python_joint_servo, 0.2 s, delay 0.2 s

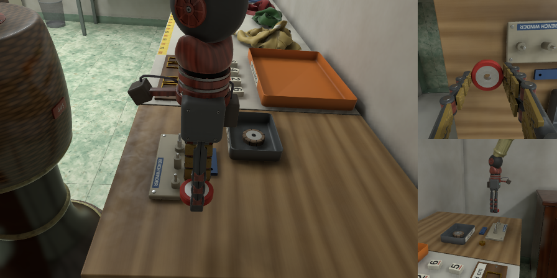R joints 25 26 37 86 0 32 -29, 546 -243 853, -1 0 -100, -7 100 0, 54. Torso joints 263. Camera 561 -575 1204, 0 79 -61, 100 5 6
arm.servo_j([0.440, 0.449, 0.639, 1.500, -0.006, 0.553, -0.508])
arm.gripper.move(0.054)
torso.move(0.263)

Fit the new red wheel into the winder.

arm.servo_j([0.303, 0.329, 0.694, 1.644, -0.003, 0.481, -0.374])
arm.gripper.move(0.048)
